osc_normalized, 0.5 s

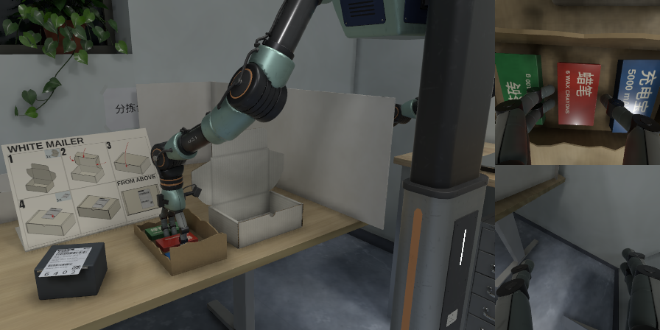R 479 -387 153, 81 5 -58, 34 -85 41, 126, tips 0 -75 146, 12 74 147, -12 74 147. L 354 474 22, 1 -3 -100, -100 4 -1, 68, tips 0 43 146, 12 -42 147, -12 -42 147. Base. Camera -550 875 495, 79 -56 -27, -58 -82 -1

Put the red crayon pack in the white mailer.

[0.000, 0.000, 0.000, 0.000, 0.000, 0.000, -1.00, 0.000, 0.000, 0.000, 0.000, 0.000, 0.000, 0.000, 0.000, 0.000, 0.002, -0.002, -0.002, 0.000, 0.000, 0.000, 0.18, 0.000, -0.038, 0.000, 0.000, 0.035, 0.000, 0.000, 0.035, -0.001, 0.000, 0.000, 0.000]
